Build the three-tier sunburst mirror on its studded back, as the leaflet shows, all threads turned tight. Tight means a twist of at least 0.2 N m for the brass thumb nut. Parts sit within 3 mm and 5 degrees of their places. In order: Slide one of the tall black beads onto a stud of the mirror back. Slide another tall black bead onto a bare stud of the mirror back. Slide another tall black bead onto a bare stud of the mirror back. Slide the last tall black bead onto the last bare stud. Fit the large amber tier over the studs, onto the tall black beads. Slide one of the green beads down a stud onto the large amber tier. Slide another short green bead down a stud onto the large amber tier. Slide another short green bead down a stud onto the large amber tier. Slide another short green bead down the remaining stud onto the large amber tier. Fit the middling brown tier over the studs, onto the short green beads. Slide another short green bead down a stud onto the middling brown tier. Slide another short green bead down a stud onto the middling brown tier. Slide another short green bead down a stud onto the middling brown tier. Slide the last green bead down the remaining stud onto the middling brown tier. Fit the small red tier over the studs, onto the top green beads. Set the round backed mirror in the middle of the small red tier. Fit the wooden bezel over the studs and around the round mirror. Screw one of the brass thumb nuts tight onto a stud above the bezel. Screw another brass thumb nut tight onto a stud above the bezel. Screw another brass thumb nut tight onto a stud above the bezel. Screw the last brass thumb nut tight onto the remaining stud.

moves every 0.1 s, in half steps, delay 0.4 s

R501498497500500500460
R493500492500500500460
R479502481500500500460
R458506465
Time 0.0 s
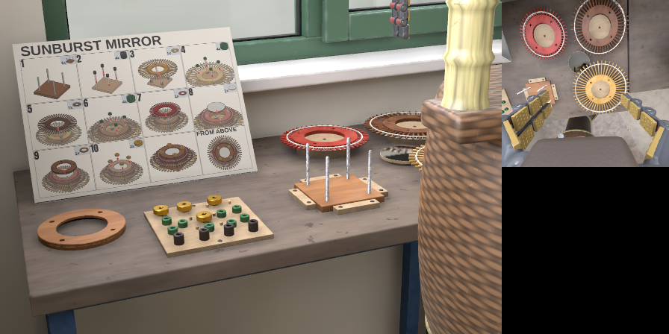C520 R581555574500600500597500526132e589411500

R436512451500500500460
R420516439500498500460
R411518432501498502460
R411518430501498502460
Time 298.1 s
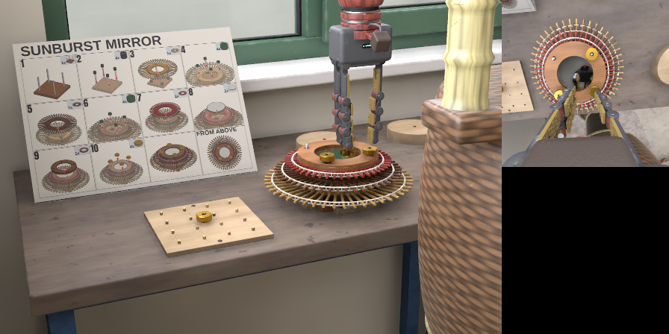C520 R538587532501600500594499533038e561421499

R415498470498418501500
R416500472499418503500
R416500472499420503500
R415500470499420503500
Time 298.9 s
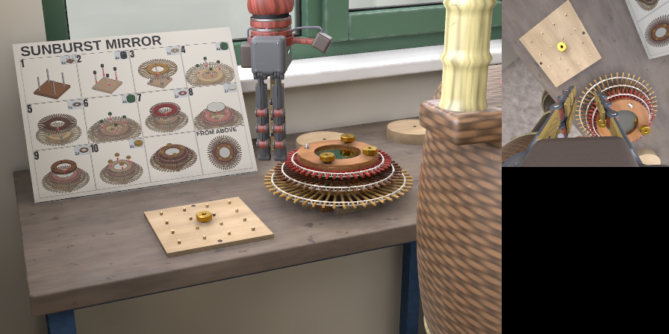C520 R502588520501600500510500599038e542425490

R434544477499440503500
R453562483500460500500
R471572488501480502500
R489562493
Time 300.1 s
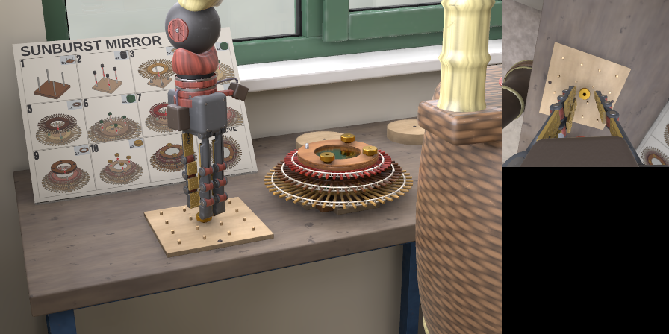C520 R475608511500600500434499575038e519445488

R504500499
R504504499
R502506499
R501508497
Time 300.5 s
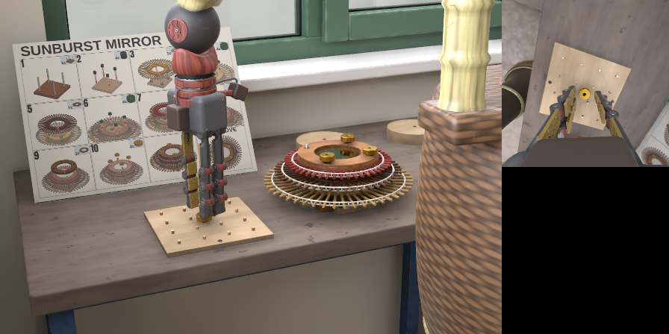C520 R475608511500600500434500575038e519445488

R501508497
hold
R502498499
hold
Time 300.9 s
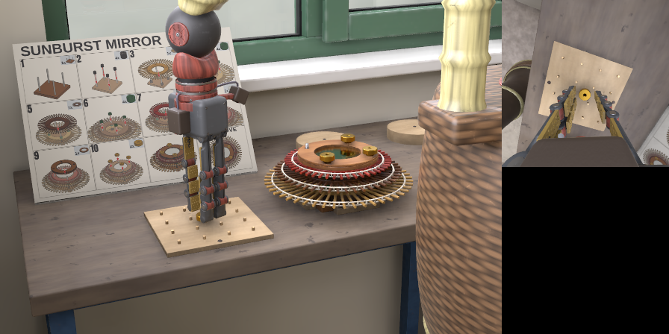C520 R475609511500600500434500575038e518446488

hold
R502496499500500500479
hold
hold
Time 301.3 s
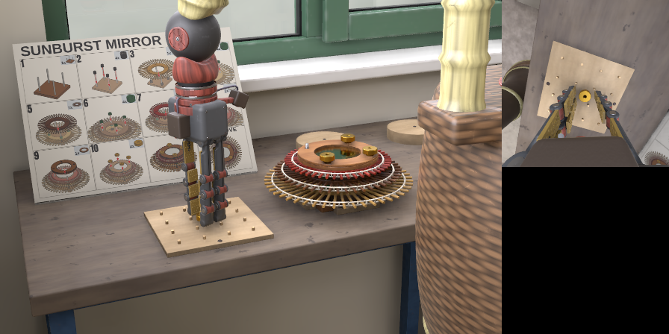C520 R475611511500600500434500575038e518447489

hold
hold
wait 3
R502494499
R502484499500500500493
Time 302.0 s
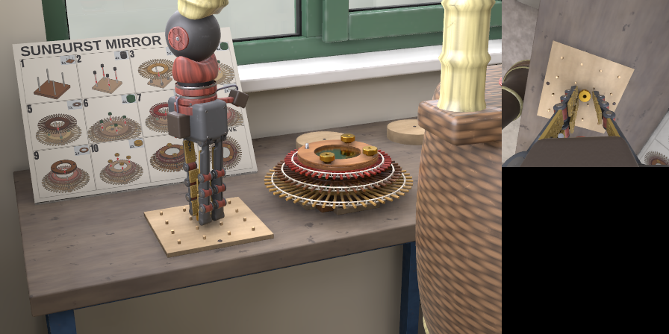C520 R475611511500600500434500575026e518447489

R502470499500500500504
R502450499500496500500
R506432498500492500500
R512412505500480500500
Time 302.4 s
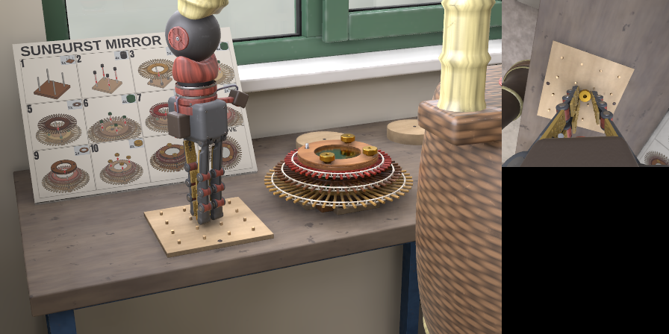C520 R475610511500600500434500575023e518447489

R524404516499464498500
R544414532499450498500
R566436548499440498500
R579464559499436498500
